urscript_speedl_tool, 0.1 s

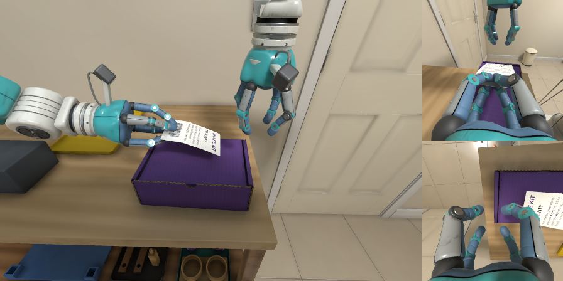R 88 163 284, 0 100 -1, -66 0 75, 44, tips 0 -29 123, 28 0 123, 0 28 123, -28 0 123. L -80 180 293, 97 20 12, 23 -68 -70, 0, tips 0 7 123, 7 0 123, 0 -7 123, -6 0 123. Base. Head 0 36. Camera 332, 0 58 81, 100 0 0

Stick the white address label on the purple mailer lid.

speedl(in_tool([0.000, 0.000, 0.000, 0.00, 0.00, 0.00]), a=5) # right
rq_move(188) # right
set_thumb([0.000, 0.013, -0.001]) # right
set_index([-0.010, 0.000, -0.001]) # right
set_middle([0.000, -0.012, -0.001]) # right
set_ring([0.012, 0.000, -0.005]) # right
speedl(in_tool([-0.064, -0.060, 0.046, -0.04, 0.00, -0.02]), a=5) # left
rq_move(255) # left
set_thumb([0.000, 0.000, 0.000]) # left
set_index([0.000, 0.000, 0.000]) # left
set_middle([0.000, 0.000, 0.000]) # left
set_ring([0.000, 0.000, 0.000]) # left
set_base([0.000, 0.000, 0.00])
set_head([0.00, 0.00])
